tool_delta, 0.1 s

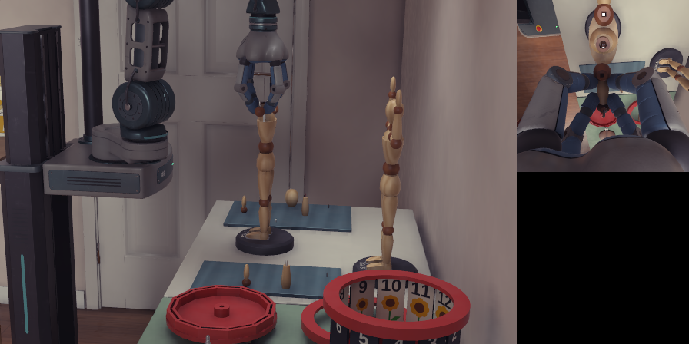R 12 289 1665, 0 100 0, 57 0 -82, 24, tips 0 -22 156, 21 0 157, 0 21 156, -19 0 157. Base. Camera 631, 0 25 97, 100 -1 0

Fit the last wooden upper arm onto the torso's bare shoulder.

R500500501500500501485t500507497i485500493m500488494r514500493 B500500500
